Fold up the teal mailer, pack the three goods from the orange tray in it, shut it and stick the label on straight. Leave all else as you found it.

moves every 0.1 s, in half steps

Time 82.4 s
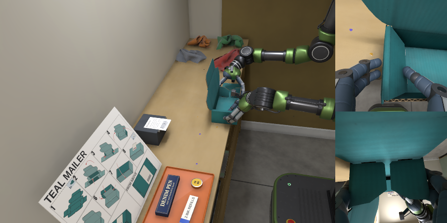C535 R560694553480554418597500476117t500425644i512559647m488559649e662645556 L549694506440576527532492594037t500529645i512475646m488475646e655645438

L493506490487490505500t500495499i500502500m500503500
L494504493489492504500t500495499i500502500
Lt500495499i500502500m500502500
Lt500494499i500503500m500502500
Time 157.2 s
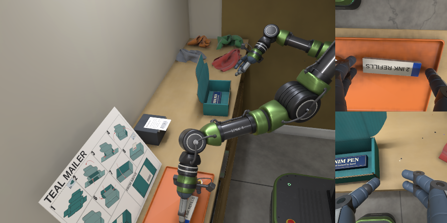C535 R574677580439577519526497596040t500471645i512527646m488528647e686645542 L498698391500600500463500407125t500572645i512430647m488429647e587628430

hold
hold
hold
hold
hold
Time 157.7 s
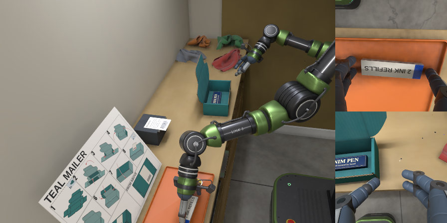C535 R574677580439577519526497596040t500471645i512527646m488528647e686645542 L498699391500600500463500407125t500572645i512430647m488429647e587628430

hold
L503498499
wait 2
Lt500494500i500505500m500505500
hold
Lt500495500i500505500m500505500
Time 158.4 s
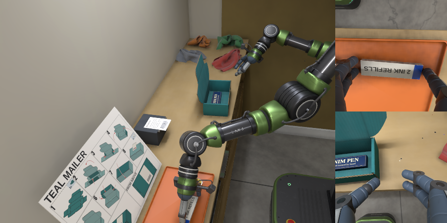C535 R574677580439577519526497596040t500471645i512527646m488528647e686645542 L498699391500600500463500407116t500567645i512434647m488434647e587628430

Lt500495500i500505500m500505500
Lt500495500i500505500m500505500
Lt500495500i500505500m500505500
Lt500499500i500501500m500505500
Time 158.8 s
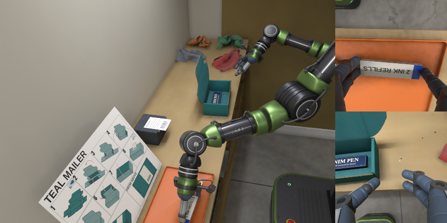C535 R574677580439577519526497596040t500471645i512527646m488528647e686645542 L498699391500600500463500407107t500562645i512438646m488438646e587628430

Lt500498501i500502501m500502501
Lt500494501i500505501m500504501
Lt500489502i500507502m500506502
Li500508501m500508501
Lt500490501i500509501
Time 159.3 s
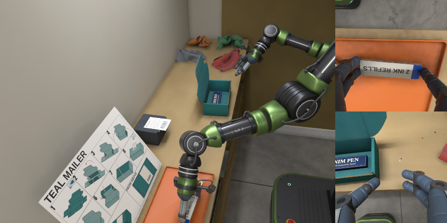C535 R574677580439577519526497596040t500471645i512527646m488528647e686645542 L498699391500600500463500407105t500561646i512439647m488439647e587628430

hold
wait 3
L502476501
L506454507501498503500
L518440534501496507500
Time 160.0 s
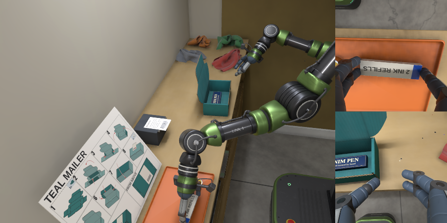C535 R574677580439577519526497596040t500471645i512527646m488528647e686645542 L498696391500600500464500407105t500561645i512439646m488439646e588628430

L533442568502492510500
L545452595504492511500
L549456605504492511500
L552462609504494511500
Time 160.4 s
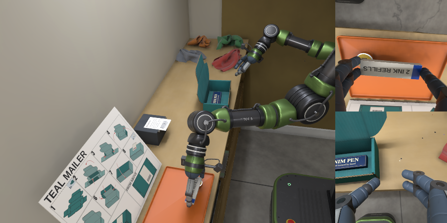C535 R574677580439577519526497596040t500471645i512527646m488528647e686645542 L504687405494600502468499405105t500561645i512439646m488439646e599636436

L551464611504492511500
L553464611505492509500
L553464611505492509500
L554464610503494508500
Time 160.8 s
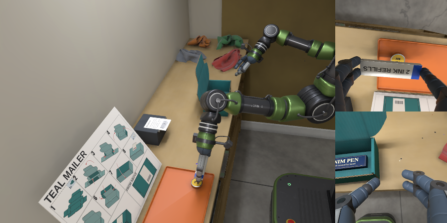C535 R574677580439577519526497596040t500471645i512527646m488528647e686645542 L513681424487599503472499404105t500561645i512439646m488439646e610641443

L554464610503494508500
L552464609505494509500
L551466611504492511500
L544478616505494509500
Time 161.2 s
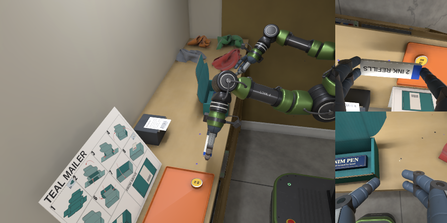C535 R574677580439577519526497596040t500471645i512527646m488528647e686645542 L522675443481598504476499403105t500561645i512439646m488439646e619644447

L536490621503498508500
L532500624504500506500
L529504625503500508500
L529504625
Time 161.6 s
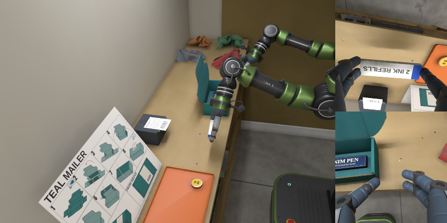C535 R574677580439577519526497596040t500471645i512527646m488528647e686645542 L528674464476597505478500403105t500561645i512439646m488439646e623644451

L530504623502500505500
L530502623504502506500
L530504623503502508500
L529504625503500508500
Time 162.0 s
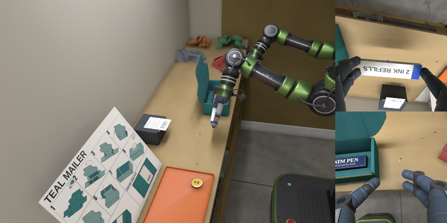C535 R574677580439577519526497596040t500471645i512527646m488528647e686645542 L533675486472596506477499403105t500561645i512439646m488439646e623644455

L528504624502500505500
L526504623502500505500
L523506624
L520506625503500503500
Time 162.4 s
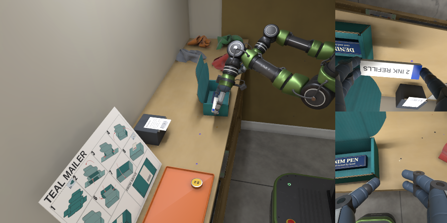C535 R574677580439577519526497596040t500471645i512527646m488528647e686645542 L537676508468595506478499403105t500561645i512439646m488439646e620642464

L519506625
L519506625
L517508624502502501500
L516512617503502499500
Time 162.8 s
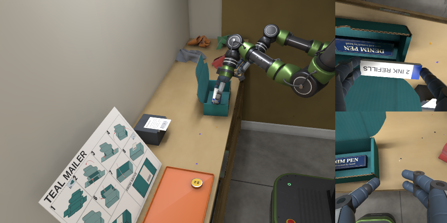C535 R574677580439577519526497596040t500471645i512527646m488528647e686645542 L540677530467594507478499403105t500561645i512439646m488439646e615637476

L514520605502502496500
L511536577499500488500
L508554550497500481500
L503562523495500476500
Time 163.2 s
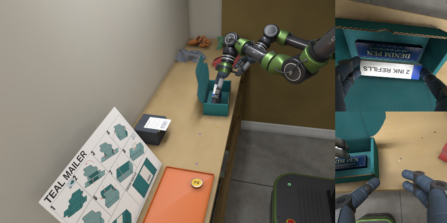C535 R574677580439577519526497596040t500471645i512527646m488528647e686645542 L542683545473596506477499403105t500561645i512439646m488439646e611630488

L499562508497500477500
L497548501498500484500
L499532497
L501516498
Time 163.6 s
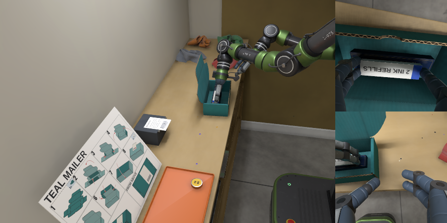C535 R574677580439577519526497596040t500471645i512527646m488528647e686645542 L542693547483598504478500403105t500561645i512439646m488439646e606625493

hold
hold
hold
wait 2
L500498496
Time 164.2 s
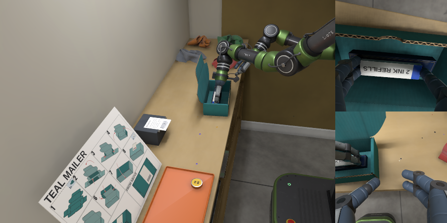C535 R574677580439577519526497596040t500471645i512527646m488528647e686645542 L542694547483598504477500403105t500561645i512439646m488439646e606625493

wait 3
Lt500493501i500506501m500506501
Lt500498500i500502500m500502500
Lt500501500i500499500m500499500
Lt500502500i500498500m500498500
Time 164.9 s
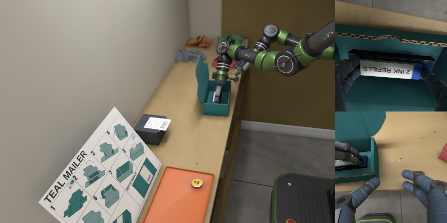C535 R574677580439577519526497596040t500471645i512527646m488528647e686645542 L541694546483598504477500403108t500562645i512437646m488437646e606625493

Lt500503500i500497500m500497500
Lt500504500i500496500m500496500
Lt500505500
hold
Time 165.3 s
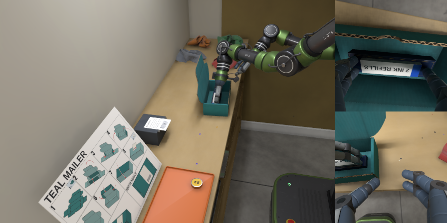C535 R574677580439577519526497596040t500471645i512527646m488528647e686645542 L541694546483598504477500403117t500568645i512433646m488433646e606625493

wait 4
L502492496
L504472495501500507500
L507450494502500514500
L509426491505500524500
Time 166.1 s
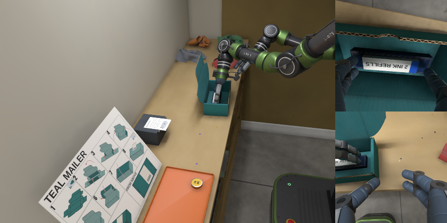C535 R574677580439577519526497596040t500471645i512527646m488528647e686645542 L542690546480598505477500403119t500569645i512433646m488433646e607627491

L509418489507500527500
L507436490505500522500
hold
hold
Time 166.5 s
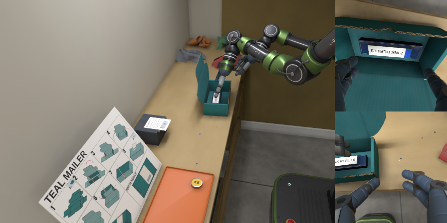C535 R574677580439577519526497596040t500471645i512527646m488528647e686645542 L542679545467594508477500403119t500569645i512433646m488433646e613632486

hold
hold
hold
hold
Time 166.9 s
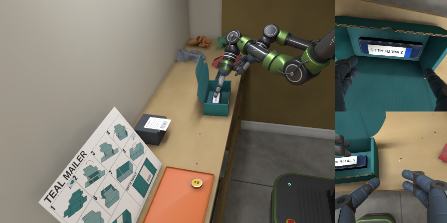C535 R574677580439577519526497596040t500471645i512527646m488528647e686645542 L542679545467594508477500403119t500569645i512433646m488433646e613631486

L498494455t500490500i500510500m500510500
L494492412t500487500i500513500m500513500
L491490378t500487500i500513500m500513500
L490490371501500498500t500487500i500513500m500513500
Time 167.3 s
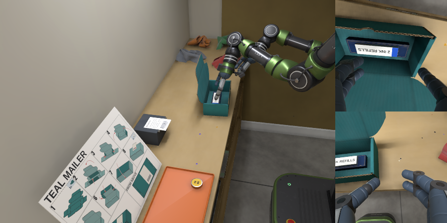C535 R574677580439577519526497596040t500471645i512527646m488528647e686645542 L541678534467594508477500403095t500557645i512445646m488445646e615636478

L490490371t500487500i500513500m500513500
L489490372499500497500t500493501i500506501m500506501
L487490373t500490500i500508500m500508500
L484490374496500498500t500497500i500503500m500504500
